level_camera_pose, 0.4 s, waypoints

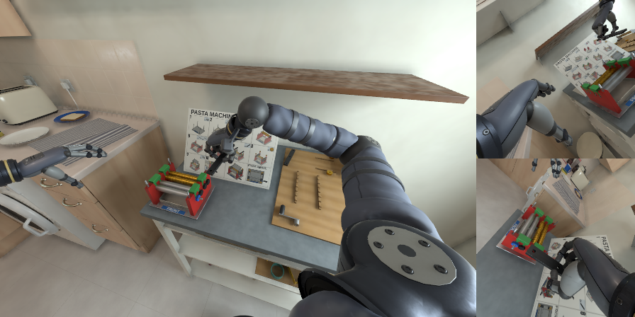R -57 345 419, 5 99 14, -90 -2 43, 9, tips 18 30 106, 18 63 108, 7 44 64, -10 43 57, -22 41 52. L -476 352 382, 35 82 45, -50 57 -65, 96, tips 15 12 123, 21 -106 124, 4 -106 125, -13 -107 122, -28 -104 102. Base. Head -33 39. Camera 546, 0 63 78, 100 0 0
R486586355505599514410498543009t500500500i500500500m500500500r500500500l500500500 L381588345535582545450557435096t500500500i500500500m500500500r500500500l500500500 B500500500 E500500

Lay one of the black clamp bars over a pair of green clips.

R449592356501600508406498534000t500503499i501496498m500500501l501499500 E501500
